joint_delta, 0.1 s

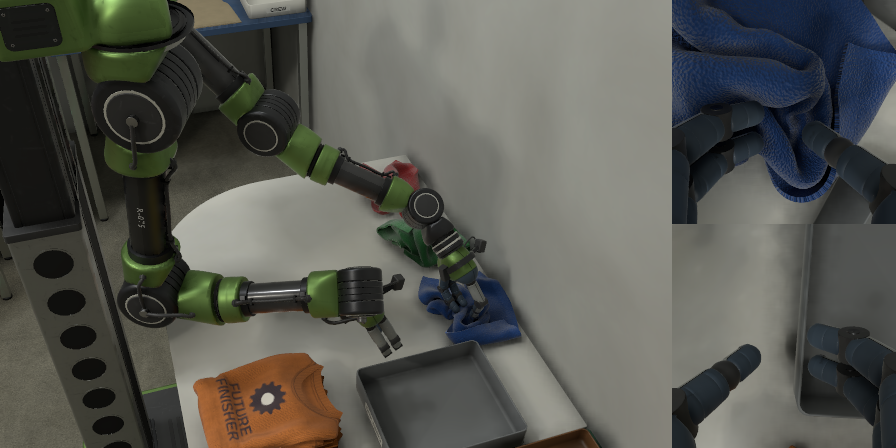R joints 25 -14 116 42 -105 58, 419 -275 102, 38 0 -93, 16 -99 7, 30, tips 0 -24 146, 12 23 146, -12 23 146. L joints -33 38 33 54 -32 103, 634 -203 39, 21 -20 -96, 31 -91 26, 25, tips 0 21 144, 12 -21 145, -12 -21 146. Torso joints 687. Base. Camera 61 -1103 1152, 23 72 -65, 95 -30 0

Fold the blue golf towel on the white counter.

R500500500500500500501t500499500i500500500m500500500 L501500499507500495492t500493498i500505499m500506499
